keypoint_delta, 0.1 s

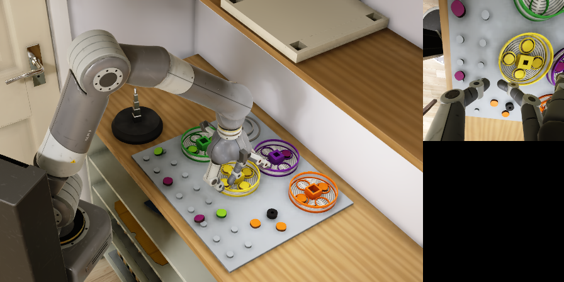R 84 1197 1173, 0 100 0, 76 0 65, 15, tips 0 -20 176, 30 124 157, 0 18 178, -30 125 157. Base. Camera 1283, 3 67 74, 100 -4 0

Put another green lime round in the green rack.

R496507459496501496502501503t500500500i500500501m500500500r500500500 B500500500
